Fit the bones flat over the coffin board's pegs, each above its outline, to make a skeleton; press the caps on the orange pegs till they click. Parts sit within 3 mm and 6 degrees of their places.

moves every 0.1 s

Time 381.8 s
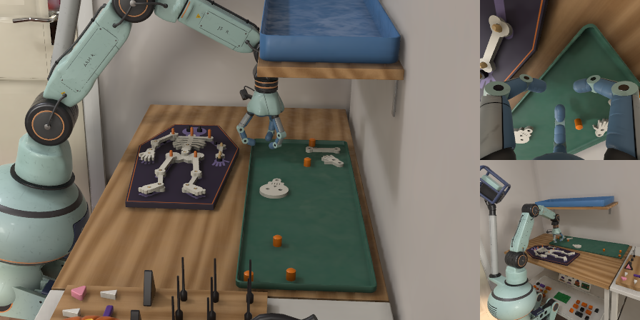C523 R519675702499600500599501511046t500469633i527515633m473515633e437579698

R546500490500526498500
R548500490500527498500
R547501490500526498500
R547501490500526498500
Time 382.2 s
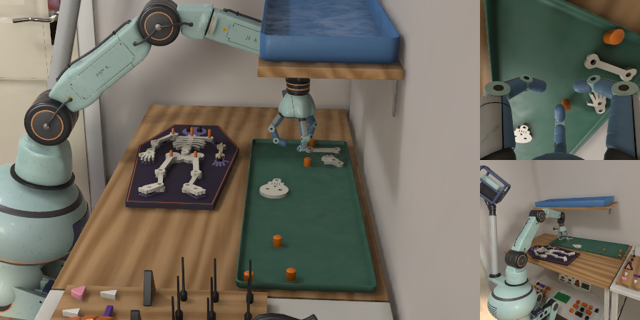C523 R540675698501600500596499471046t500469633i527515633m473515633e452593697

R546502490500526498500
R542504491500523499500
R533504493500518499500
R522504495500512499500
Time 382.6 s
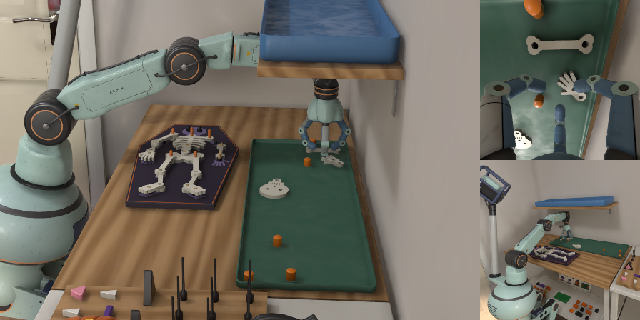C523 R556677695502600500582499442046t500469633i527515633m473515633e468617696

R510501497500506499500
R503500499500502499500
hold
hold
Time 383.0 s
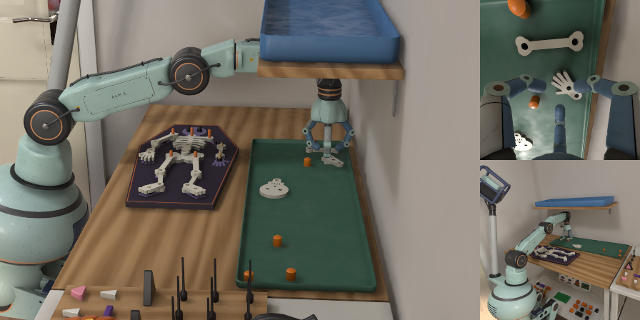C523 R558677694502600500579498439046t500469633i527515633m473515633e470623696

R501507501500498500500
R501513501500496499500
R501515501
R500512500
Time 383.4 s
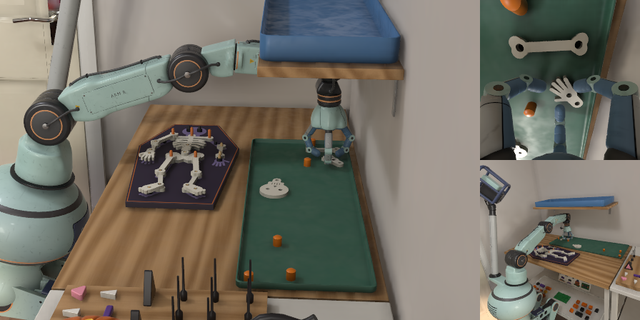C523 R558682695503600500582497442046t500469633i527515633m473515633e469621696

R500509500
R500505500
hold
hold
Rt500503500i496498500m504498500
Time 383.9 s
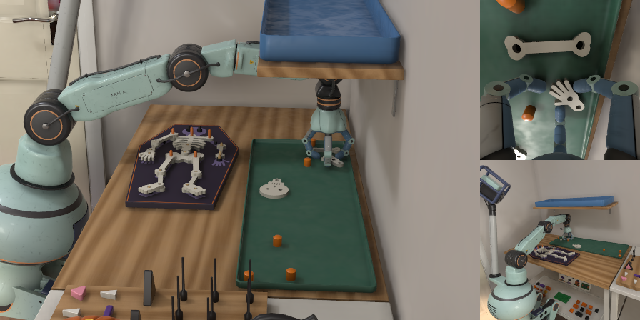C523 R558683695503600500582497442046t500469632i527515633m473515632e469621696

hold
Ri496498500m504498500
Rt500505501i496498500m504498501
Ri496498500m503498501
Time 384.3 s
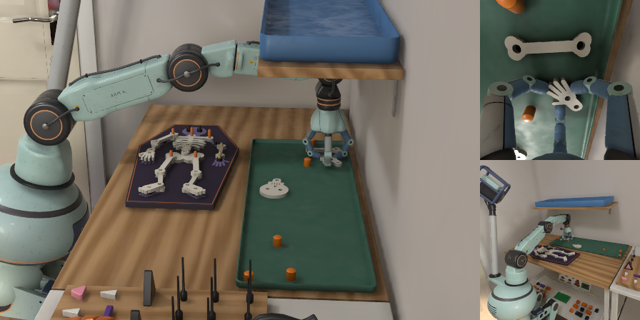C523 R558683695503600500582497442036t500474632i522513633m478513632e469621696

Ri496498500m504498501
Rt500499500i498498499m502499499
Rt500500499i498498498m502498498
hold
Rm502499499
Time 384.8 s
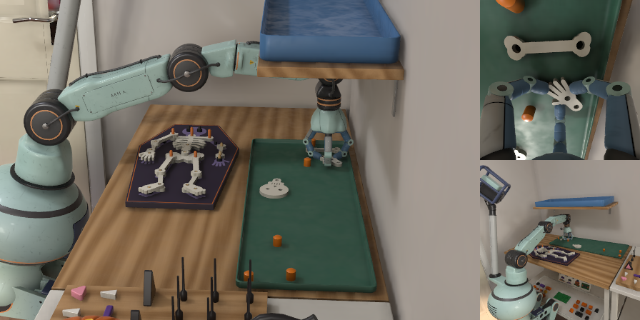C523 R558683695503600500582497442035t500474631i522512632m478513632e469621696

Ri498499499
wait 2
R500498500
R500493500
R497486500500497500500
R493482499500493500500
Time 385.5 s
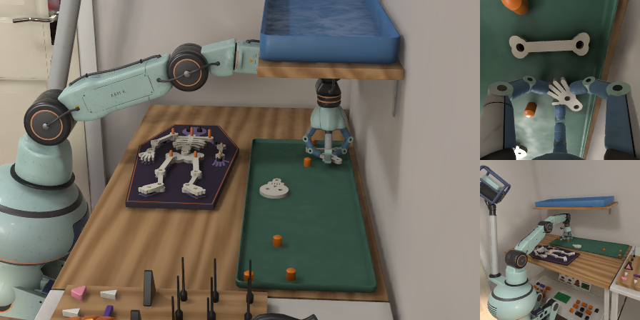C523 R558681695503600500582497443035t500473632i522512632m478513632e469620696

R486484498500485501500
R478490497500477501500
R474495496499473501500
R472496496499472500500
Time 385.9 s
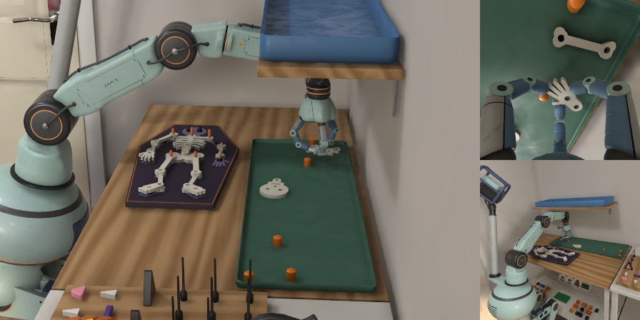C523 R549676693502600500596498471035t500473632i522512632m478513632e461605695

R473498496500472500500
R473499496500472501500
R474500497500472501500
R473500497500472501500
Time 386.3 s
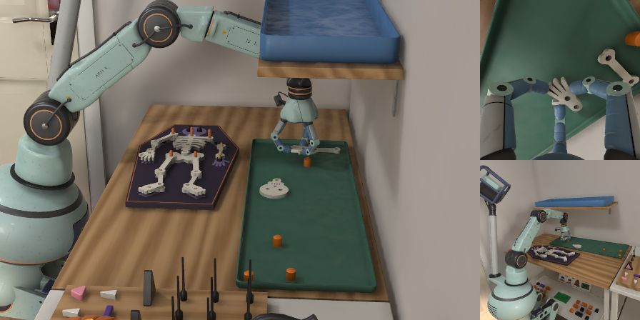C523 R537675691502600501599498514035t500473632i522512632m478513632e452592694

R472500496500472501500
R473500496499472501500
R474500496499472501500
R473499496500472501500
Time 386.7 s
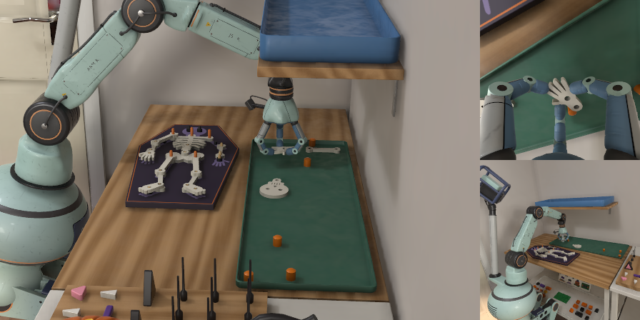C523 R525675690501600500584499554035t500473632i522512632m478513632e443583694

R473499496501472501500
R473500497500472501500
R473500497500472501500
R473500496500472501500
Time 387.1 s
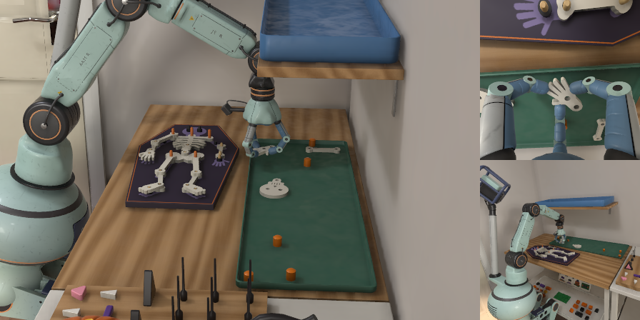C523 R513675688500600501554499584035t500473632i522512632m478513632e434577694

R473500495500472501500
R473499496500472501500
R473496497501472501500
R473495497501473501500
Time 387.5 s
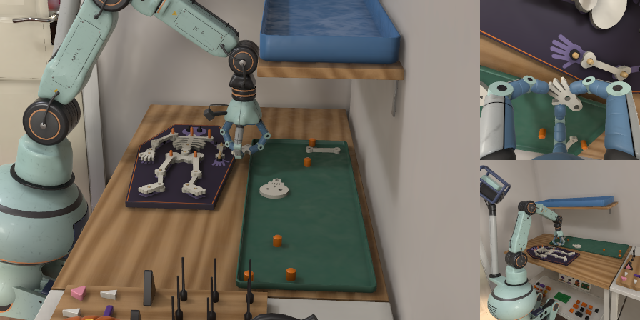C523 R501675686499600501514499599035t500473632i522512632m478513632e425571694

R474496496501473501500
R477499496500475500500
R482502497500480500500
R487504499500486501500
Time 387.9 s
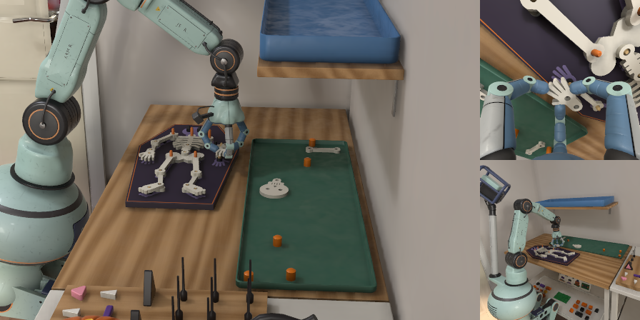C523 R491674685498600501477499597035t500473632i522512632m478513632e418568694

R494503500
hold
R500500500500500500500
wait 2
R500500499
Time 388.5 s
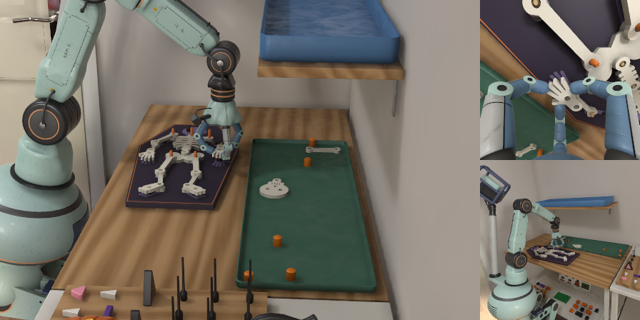C523 R489675684498600501472499596035t500473632i522512632m478513632e417567694

R499501499499499499500
R499503499
R500504500
R500506500
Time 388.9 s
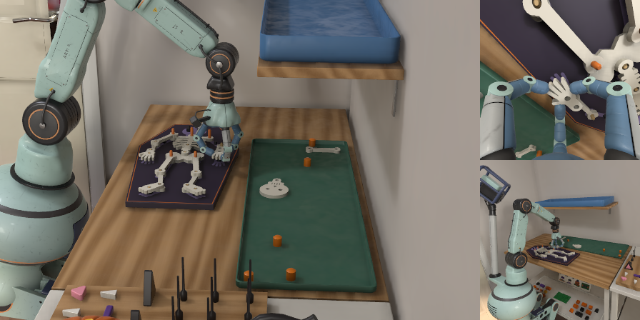C523 R489676684499600500471500596035t500473632i522512632m478513632e417567694

R500507500
R500505500
hold
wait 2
Ri499500500m501499500
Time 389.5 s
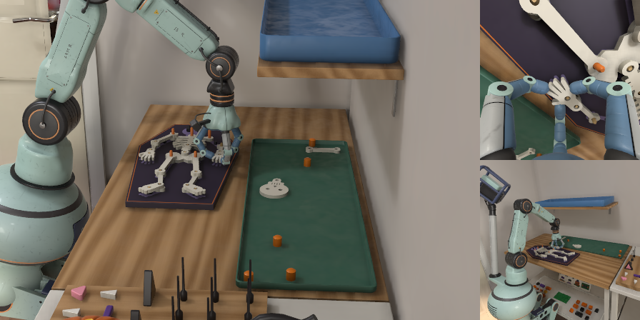C523 R489678684499600500471500596035t500473632i522512632m478513632e418568694

Rt500500501i499500500m501500500
Rt500498500i502501500m498501500
Rt500496500i503502500m497502500
hold
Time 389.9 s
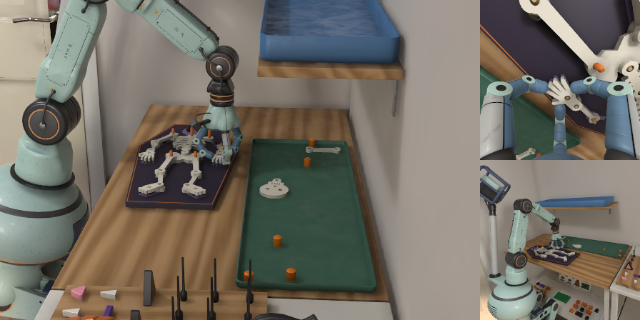C523 R489678684499600500471500596039t500471632i523513633m477513632e418568694

Rt500499500i503501500
hold
Ri501501500m499500500
R500498500
R500494500
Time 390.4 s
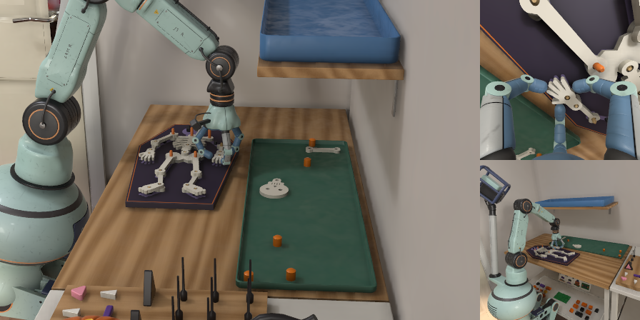C523 R489678684499600500471500596043t500470632i526515633m475514632e418568694

R503490497500498500500
R509489493500496500500
R520493485500491500500t500496501i504502502m496503502
R532499476501484499500
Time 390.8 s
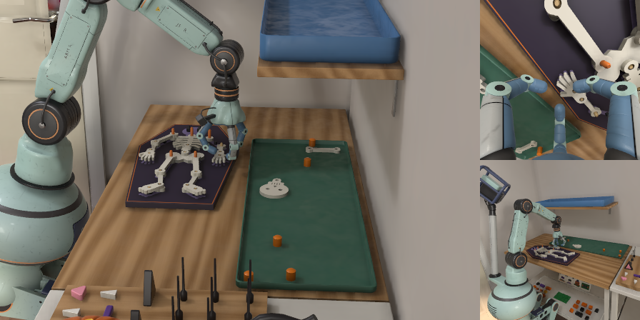C523 R493674681499600500464500593045t500470633i526515633m474515633e420569693

R539505470501481499500t500497501m497502502
R541509468500480499500
R542509467499479499500
R541505468499479499500
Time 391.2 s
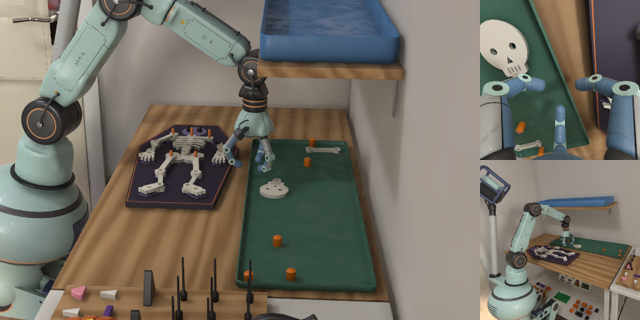C523 R511676667499600500438499578051t500467633i529517635m471517635e436578687

R535501472500482499500
R525500480500487499500
R515500489500493499500
R507500496499497499500
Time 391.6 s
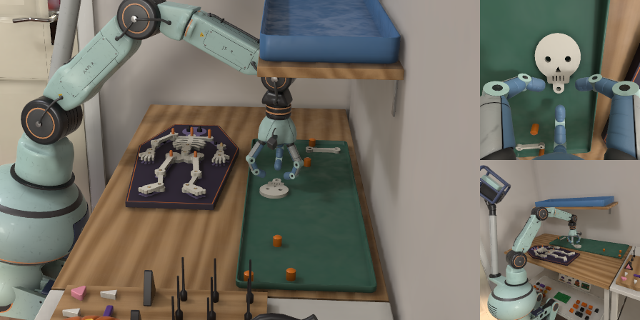C523 R523677658499600501423499564051t500467633i529517635m471517635e445587683

hold
hold
hold
R499507502501501500500
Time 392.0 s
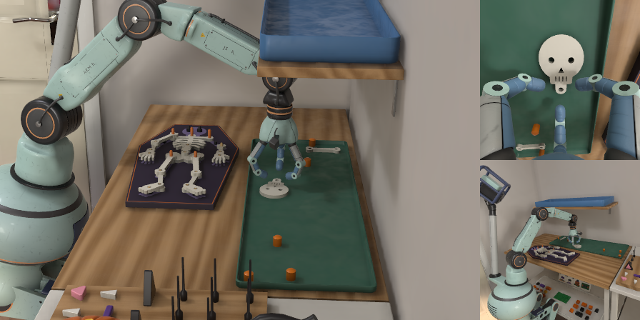C523 R523677658500600500422500563051t500467633i529517635m471517635e445587683

R499513504501501499500
R499514503
R499512501
R500509500
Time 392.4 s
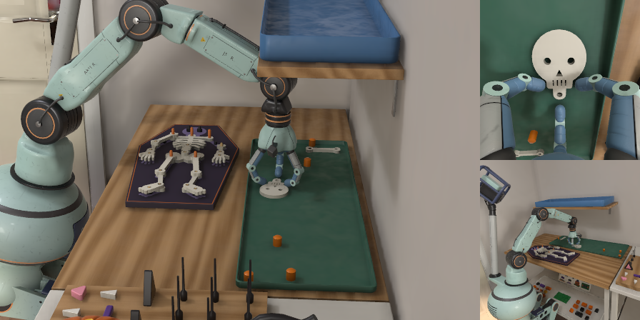C523 R523682659501600501423500564051t500467633i529517635m471517635e446587683

R500506500
Rt500507499i494497498m505497498
Rt500502500i498499500m502499500
Rt500503499i496498499m504498499
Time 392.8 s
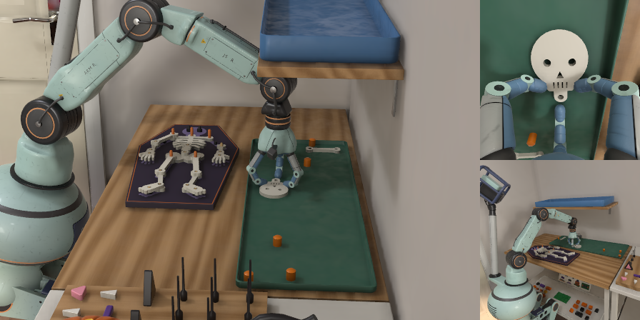C523 R523683659501600501423500564045t500471633i527515633m473515633e446588682

Rt500503498i494496497m506497497
Rt500504498i493496497m507496497
Rt500504498m505497497
Rt500507498i493494498m505497498
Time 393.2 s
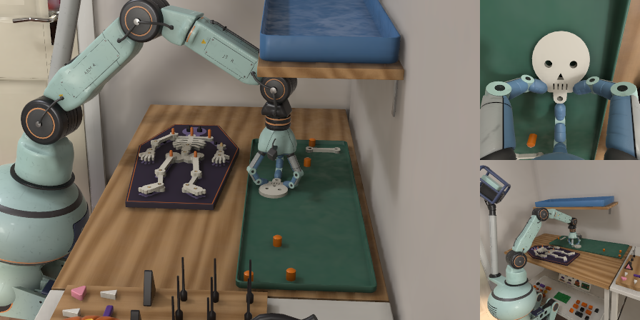C523 R523684659501600500423500564038t500471632i524516631m479512630e446588682

hold
hold
R500498501
R500493501500501500500
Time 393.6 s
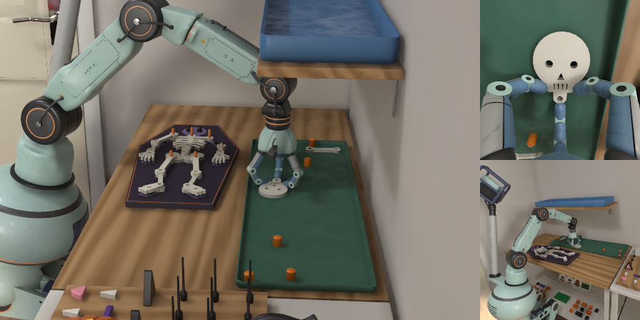C523 R523683659501600500423500564037t500471632i524516632m481511630e446588683

R498488503500504500500i495492497m501499500
R495486506500508500500t500505498i497493498m499501501
R490490512500515501500
R486494518500522501500
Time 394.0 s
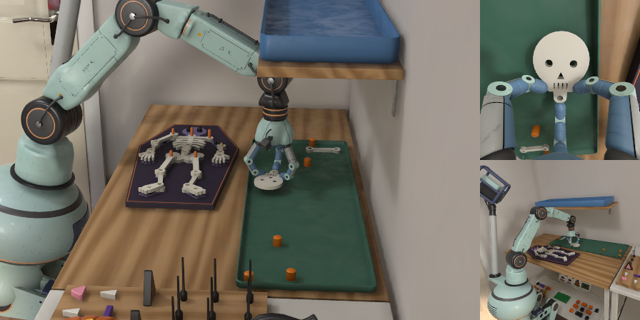C523 R521678662500600500432500573037t500472633i524515633m481512630e443584684

R484496521500525500500i496493497
R483496521500526500500t500506497m501499499
R483496521500527501500i495492496
R483495521500527501500i494492496m502498499
